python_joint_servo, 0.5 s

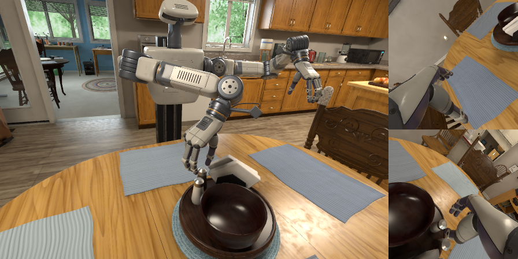R joints 100 0 -105 54 -105 102 -62, 673 -61 185, 0 0 -100, 37 -93 0, 37, tips 15 21 124, 24 73 125, 7 73 125, -10 39 65, -22 39 59. L joints 12 87 17 112 84 -83 21, 462 454 305, 0 0 -100, -100 0 0, 96, tips 15 12 123, 21 -106 124, 4 -106 125, -13 -107 122, -28 -104 102. Torso joints 618. Base. Camera 1091 -235 512, -85 30 -43, 31 95 5
right.servo_j([1.737, 0.003, -1.837, 0.937, -1.841, 1.776, -1.083])
right.gripper.move(0.037)
right.move_thumb(0.015, 0.021, 0.124)
right.move_index(0.024, 0.073, 0.125)
right.move_middle(0.007, 0.073, 0.125)
right.move_ring(-0.010, 0.039, 0.065)
right.move_little(-0.022, 0.039, 0.059)
left.servo_j([0.203, 1.516, 0.292, 1.954, 1.468, -1.450, 0.371])
left.gripper.move(0.096)
left.move_thumb(0.015, 0.012, 0.123)
left.move_index(0.021, -0.106, 0.124)
left.move_middle(0.004, -0.106, 0.125)
left.move_ring(-0.013, -0.107, 0.122)
left.move_little(-0.028, -0.104, 0.102)
torso.move(0.618)
base.move(0.000, 0.000, 0.000)

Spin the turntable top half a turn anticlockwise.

right.move_middle(0.007, 0.072, 0.125)
right.move_ring(-0.010, 0.039, 0.066)
right.move_little(-0.021, 0.039, 0.059)
left.gripper.move(0.070)
left.move_thumb(0.075, -0.058, 0.103)
left.move_index(0.025, -0.135, 0.106)
left.move_middle(0.004, -0.136, 0.116)
left.move_ring(-0.015, -0.126, 0.113)
left.move_little(-0.032, -0.110, 0.098)
